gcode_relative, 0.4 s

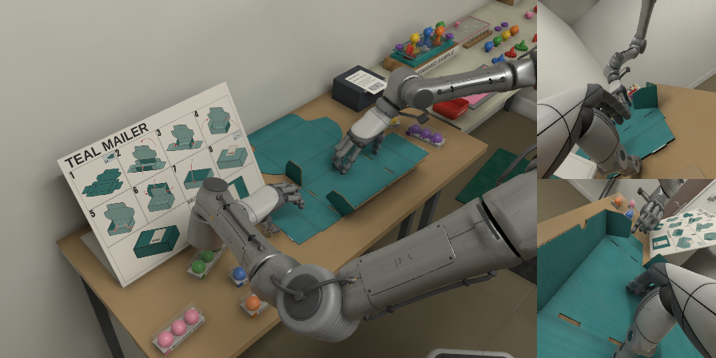R 618 -59 14, 13 2 -99, 13 99 3, 104, tips 8 -13 132, 23 111 135, 5 111 134, -11 113 131. L 581 241 38, 0 -59 -81, 1 81 -59, 61, tips 12 -12 134, 25 -89 136, 6 -90 135, -11 -91 131. Base. Camera -4 819 916, 55 -49 -68, -66 -75 0

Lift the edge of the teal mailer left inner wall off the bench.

T2 G91 G1 X0.1 Y-9.2 Z-2.8
